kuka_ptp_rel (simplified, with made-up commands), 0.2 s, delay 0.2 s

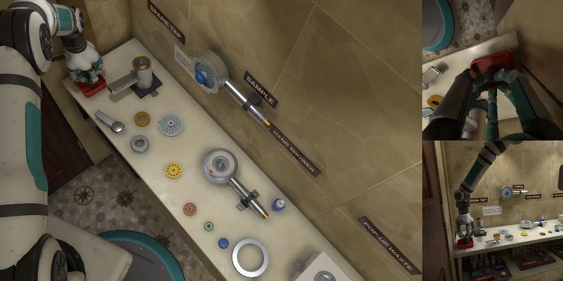R joints -32 72 67 0 41 38, 609 339 60, 0 0 -100, 99 -12 0, 17, tips 0 -16 146, 16 -5 147, 10 14 146, -10 14 146, -16 -5 146. Torso joints 855. Camera 140 -204 1073, 39 8 -92, 41 -91 10

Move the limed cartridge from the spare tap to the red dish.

PTP_REL {A1 0.01, A2 0.14, A3 0.00, A4 0.00, A5 -0.14, A6 -0.01}
GRIP(4.2)
SET_thumb({thumb_x 0.0, thumb_y -20.1, thumb_z 11.1})
SET_index({index_x 25.0, index_y -8.3, index_z 18.0})
SET_middle({middle_x 14.8, middle_y 19.4, middle_z 17.1})
SET_ring({ring_x -15.1, ring_y 20.7, ring_z 17.8})
SET_little({little_x -24.9, little_y -6.3, little_z 17.9})
